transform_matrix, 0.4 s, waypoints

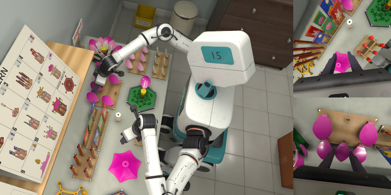R 619 -15 48, 32 3 -95, -10 100 0, 59. L 346 260 148, 24 0 -97, -63 -76 -16, 46. Base. Camera 286 651 1265, 3 -49 -87, -96 -27 12
right matrix: -0.941 -0.097 0.325 0.619 -0.091 0.995 0.034 -0.015 -0.327 0.002 -0.945 0.048; gripper: 0.059
left matrix: 0.740 -0.626 0.244 0.346 -0.646 -0.763 0.000 0.260 0.187 -0.158 -0.970 0.148; gripper: 0.046
base: 0.000 0.000 0.000

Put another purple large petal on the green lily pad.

right matrix: -0.941 -0.095 0.325 0.619 -0.089 0.995 0.034 -0.015 -0.327 0.003 -0.945 0.058; gripper: 0.048
